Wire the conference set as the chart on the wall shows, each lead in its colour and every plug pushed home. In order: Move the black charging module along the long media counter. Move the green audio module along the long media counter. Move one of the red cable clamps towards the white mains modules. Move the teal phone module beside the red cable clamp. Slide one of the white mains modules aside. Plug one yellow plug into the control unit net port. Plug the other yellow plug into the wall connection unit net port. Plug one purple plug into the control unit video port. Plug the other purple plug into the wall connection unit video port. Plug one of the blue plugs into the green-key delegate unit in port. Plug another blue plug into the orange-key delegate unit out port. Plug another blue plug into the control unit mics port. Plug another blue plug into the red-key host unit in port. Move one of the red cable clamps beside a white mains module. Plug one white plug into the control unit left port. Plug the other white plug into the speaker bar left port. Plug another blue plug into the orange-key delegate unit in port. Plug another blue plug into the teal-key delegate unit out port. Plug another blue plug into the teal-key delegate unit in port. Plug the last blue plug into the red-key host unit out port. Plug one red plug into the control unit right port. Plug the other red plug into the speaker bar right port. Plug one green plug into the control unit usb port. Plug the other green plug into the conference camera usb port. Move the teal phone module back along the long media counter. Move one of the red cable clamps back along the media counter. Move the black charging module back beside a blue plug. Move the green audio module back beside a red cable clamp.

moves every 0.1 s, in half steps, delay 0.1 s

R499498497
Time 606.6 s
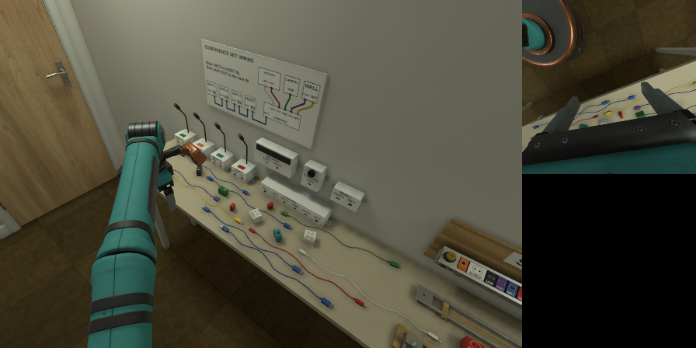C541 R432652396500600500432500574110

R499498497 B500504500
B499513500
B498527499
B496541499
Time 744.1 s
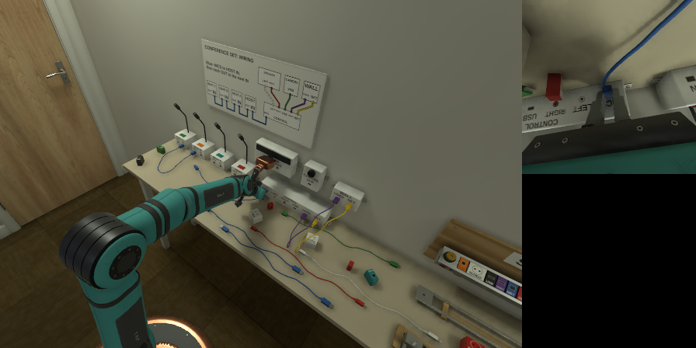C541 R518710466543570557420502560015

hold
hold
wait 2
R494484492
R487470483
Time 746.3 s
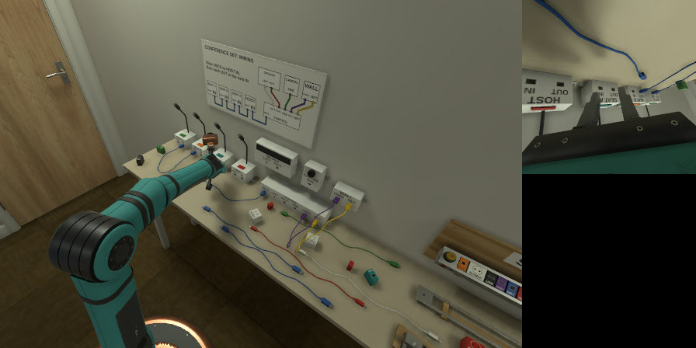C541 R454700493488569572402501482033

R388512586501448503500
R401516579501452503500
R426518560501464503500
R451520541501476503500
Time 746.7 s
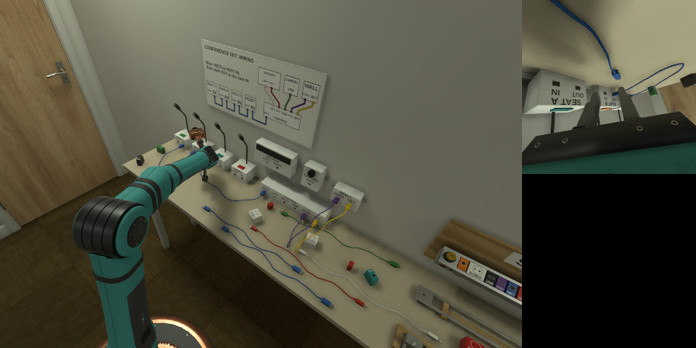C541 R436702506469569566410501456033

R474518521
R487512508501494503500
R494508504
hold
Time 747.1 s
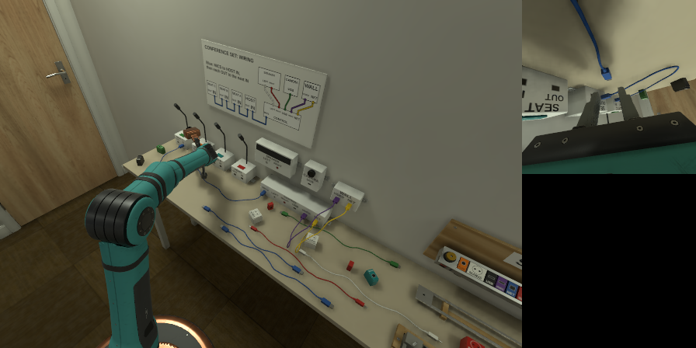C541 R430705511462568562415501447033

R498500499500498500500
hold
hold
hold
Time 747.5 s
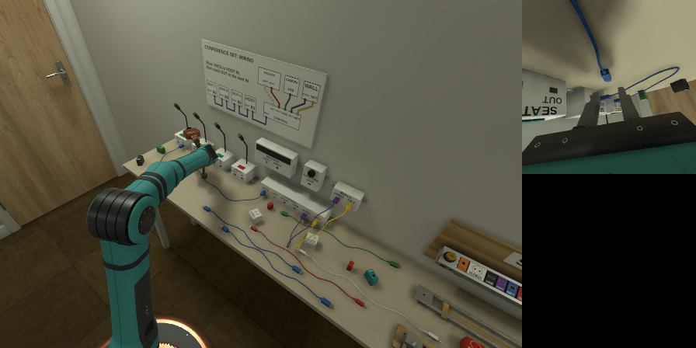C541 R429706512461568562416500446033

R497508503500498500500
R493520510500496500500
R491536516
R489546515500494500500
R493544510
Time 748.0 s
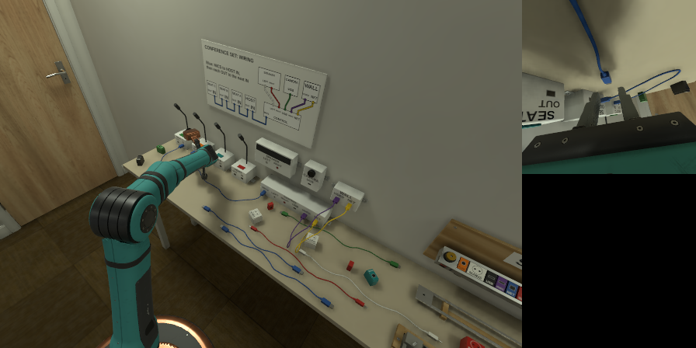C541 R429708513460568561417500445033

R496534505
R497520501
R501510498
hold
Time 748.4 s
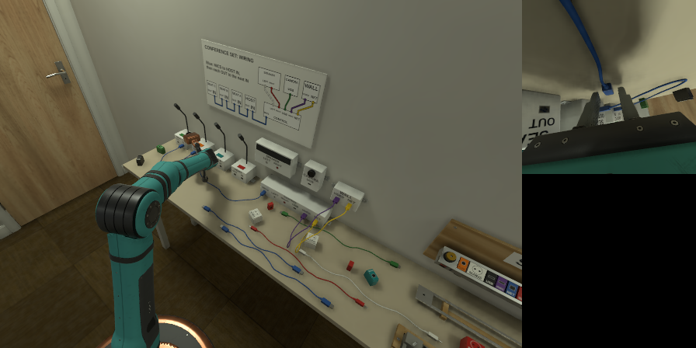C541 R428715515459568560418500443033

R501500498
hold
R499498497500500500467
hold
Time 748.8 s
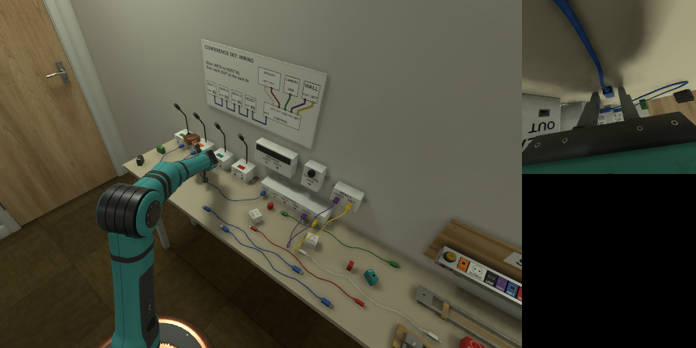C541 R428716515459568560418500443033

hold
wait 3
R501480498
R506464496499504502500
R518440485501512503500
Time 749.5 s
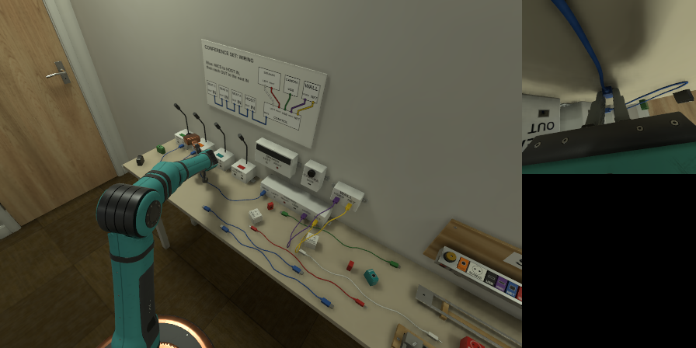C541 R428716515459568560418500443015

R535428471500522500500
R552426456502532501500
R566434446501542498500
R575446438500548500500
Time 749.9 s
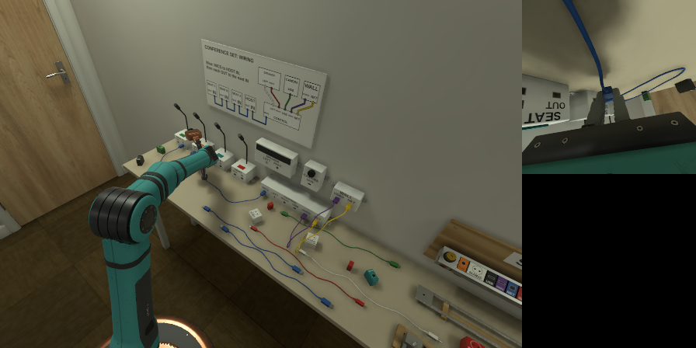C541 R432707512463568563413499451015

R580452435500550500500
R580458434500552500500
R580464434501552498500
R578472435501552498500
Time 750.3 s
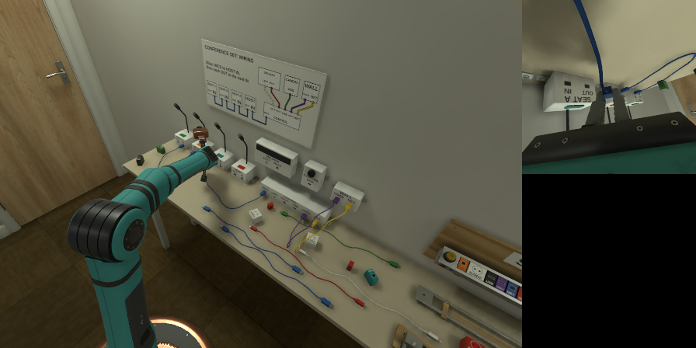C541 R443699503480568571404499474015

R575480436501552498500
R575490438501552498500
R572498439499554497500
R569508442499554497500
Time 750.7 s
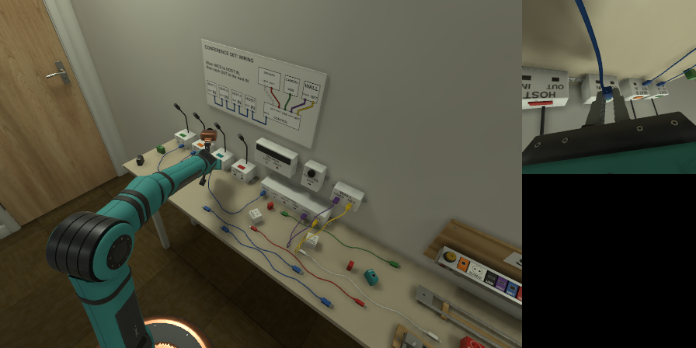C541 R455696493500568573400499500015

R566518446498554499500
R563526447500552500500
R561534448501552498500
R562538453501552498500
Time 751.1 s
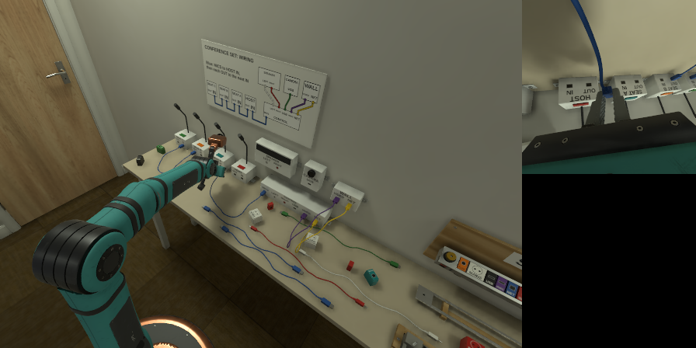C541 R465698485519569570404499528015

R562542457501550498500
R565546475501544498500
R563548493501536498500
R551542506501524498500
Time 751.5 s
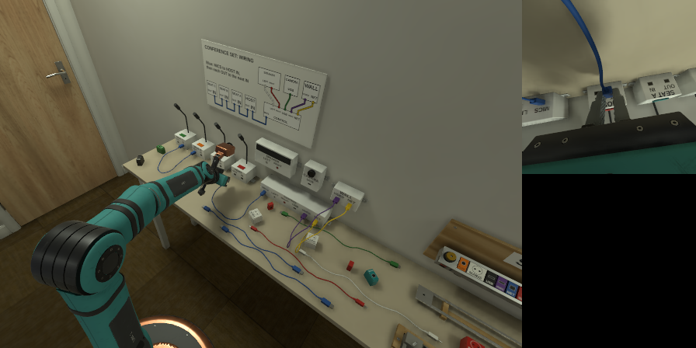C541 R474705479537568563414499551015

R534532513
R520516511
R510508507500504500500
hold
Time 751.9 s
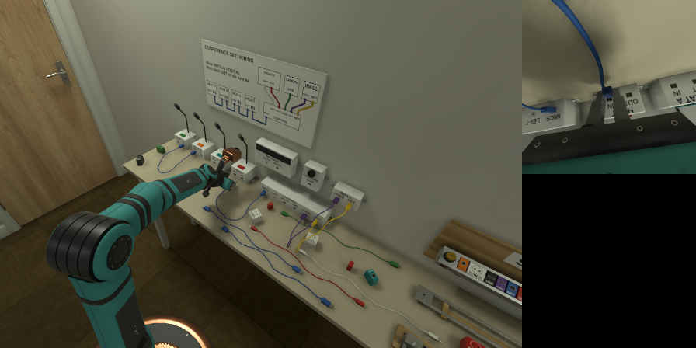C541 R481711480543568559420499560015

hold
R501498498500500500500
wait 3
R502496501
R506496502
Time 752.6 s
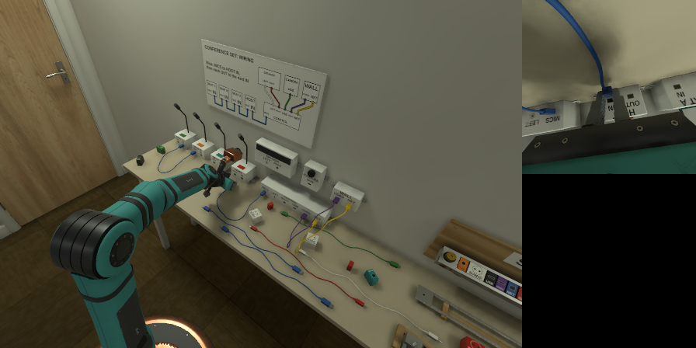C541 R481712481544568558420500561015

R509496505
R511496506
R510494507498500499500
R510494507
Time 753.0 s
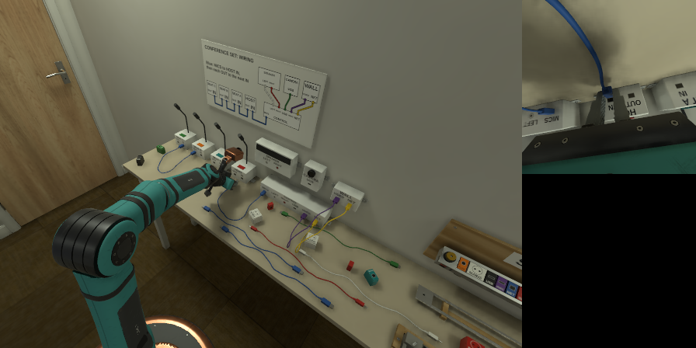C541 R483711482544568558420499561015

R510494507
R513496506
R513496506
R513496506
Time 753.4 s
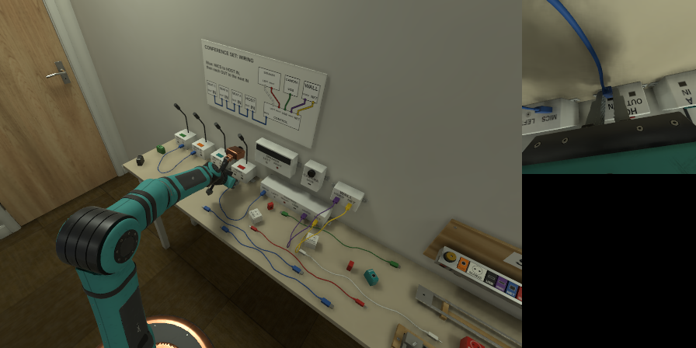C541 R484711483544569558420500561015

R512496508
R510496507
R510496507
R510496507
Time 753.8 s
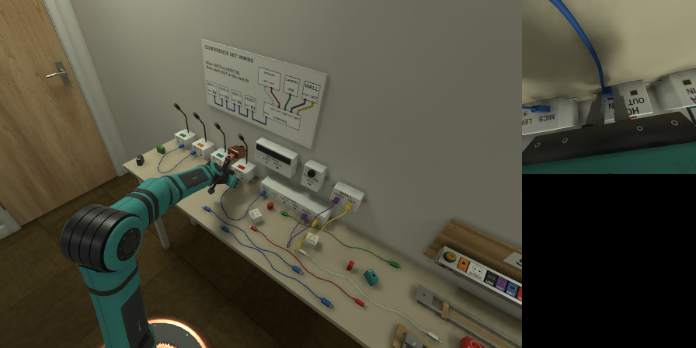C541 R486711485544569558420500561015

R510496509
R510496509
R510496509
R510496509
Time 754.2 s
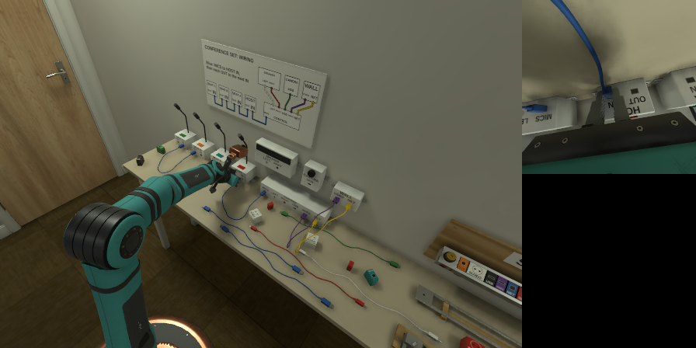C541 R488711486544569558420500561015

R509498511
R511498512
R511498512
R512498514
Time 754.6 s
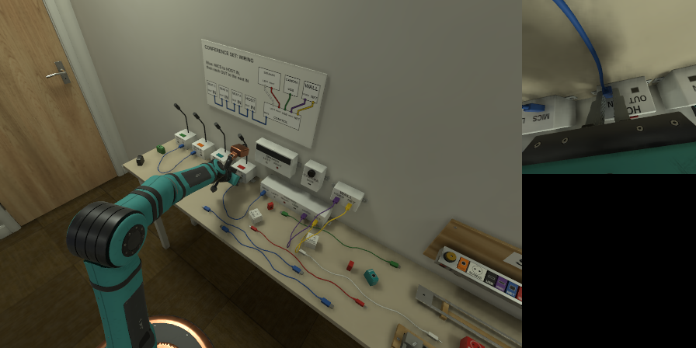C541 R489711488544569557420500561015

R512498514
hold
R501496498
hold
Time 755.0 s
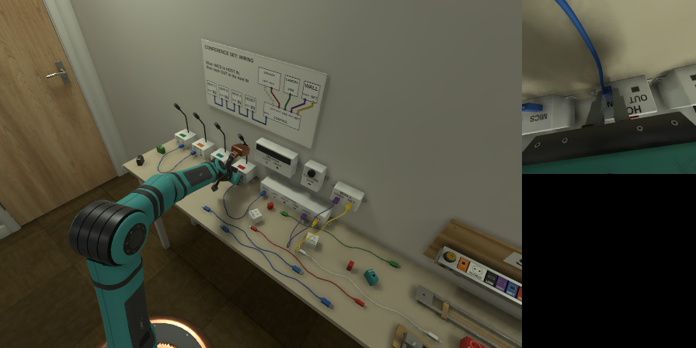C541 R489711489544570557420500561015

hold
R501498498
R501498498500500500500
hold
R499496497
